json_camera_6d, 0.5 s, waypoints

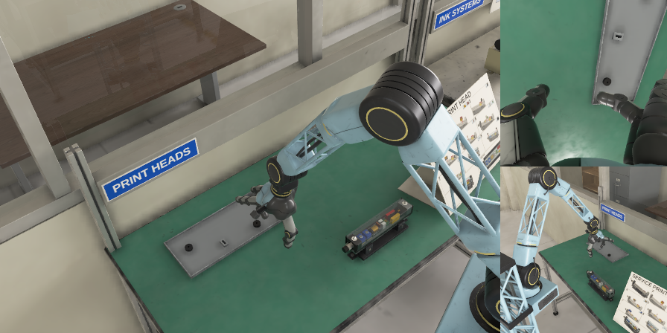R 65 174 1532, -11 62 78, -62 -65 43, 85, tips 0 -75 176, 30 123 159, 0 33 162, -30 124 157. Base. Camera 1279, -8 -73 -68
{"arm": {"position": [0.065, 0.174, 1.532], "rotation": [-0.774, 0.438, -0.457, -0.624, -0.652, 0.431], "gripper": 0.085, "thumb": [0.000, -0.075, 0.176], "index": [0.030, 0.123, 0.159], "middle": [0.000, 0.033, 0.162], "ring": [-0.030, 0.124, 0.157]}, "base": [0.000, 0.000, 0.000]}

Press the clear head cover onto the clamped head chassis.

{"arm": {"position": [-0.038, 0.184, 1.542], "rotation": [-0.779, 0.446, -0.441, -0.620, -0.652, 0.436], "gripper": 0.058, "thumb": [0.000, -0.052, 0.176], "index": [0.030, 0.125, 0.157], "middle": [0.000, 0.028, 0.160], "ring": [-0.030, 0.125, 0.157]}, "base": [0.000, 0.000, 0.000]}
